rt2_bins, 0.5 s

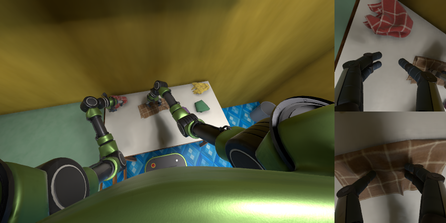R 595 4 18, 0 -1 -100, 9 -100 1, 62, tips 0 -40 145, 12 39 146, -12 39 147. L 573 276 116, 29 -4 -96, 35 -93 14, 36, tips 0 27 146, 12 -26 146, -12 -26 147. Base. Head -11 63. Camera 96 -11 853, 44 -9 -89, -19 -98 0

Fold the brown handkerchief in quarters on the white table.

0 128 127 130 128 128 128 158 128 135 128 128 121 128 128 120 127 128 128 128 128 128 128 181 128 128 128 128 128 128 128 128 128 128 128 128 128 128
